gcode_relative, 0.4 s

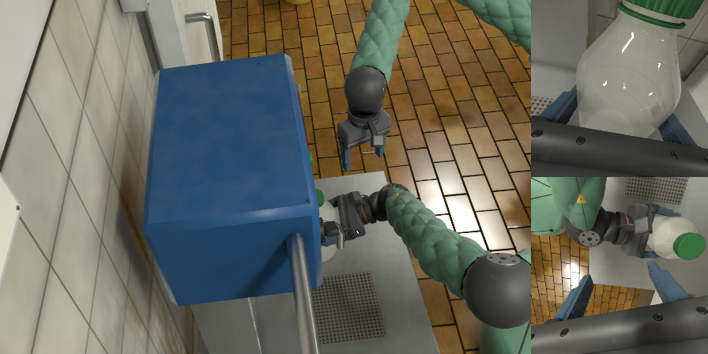R 704 -68 280, 0 0 -100, 94 35 0, 78. L 829 -29 95, 94 -5 -34, -5 -100 0, 95. Camera 910 883 1263, 2 -69 -73, -99 8 -10

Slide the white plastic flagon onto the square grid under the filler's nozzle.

T1 G91 G1 X-0.4 Y0.1 Z0.3
T2 G91 G1 X-55.8 Y-17.2 Z6.9 A0.1 B0.2 C1.3 S89.8
